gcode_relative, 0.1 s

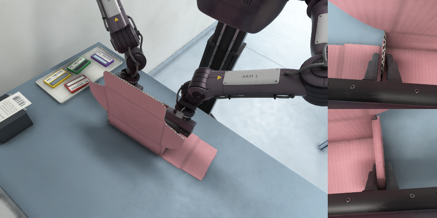R 449 -198 28, 41 -1 -91, -2 -100 0, 9. L 483 31 37, 57 -2 -82, -3 -100 0, 13. Base. Camera 852 140 732, -57 -23 -79, -52 84 13

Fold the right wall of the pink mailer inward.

T1 G91 G1 X0.0 Y0.0 Z0.0 A0.2 B0.1 C0.0 S0.2
T2 G91 G1 X-7.3 Y0.3 Z9.8 A0.0 B0.0 C0.0 S17.3
